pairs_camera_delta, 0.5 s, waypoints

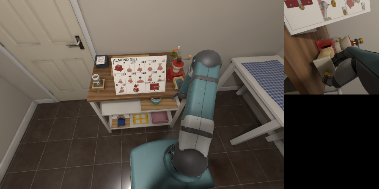R 325 -67 1022, 44 20 88, -19 -93 31, 29, tips 16 24 124, 25 66 126, 6 69 125. Base. Head -7 55. Camera 1707, 0 -58 -82

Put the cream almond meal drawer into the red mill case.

position x=-1 y=+1 z=+14 rotation rx=+0.0 ry=-0.3 rz=-0.4 grip=-15 thumb thumb_x=+1 thumb_y=+16 thumb_z=-4 index index_x=-1 index_y=-6 index_z=-1 middle middle_x=+0 middle_y=-7 middle_z=-2 | base forward=+0 left=+0 turn_left=+0.0
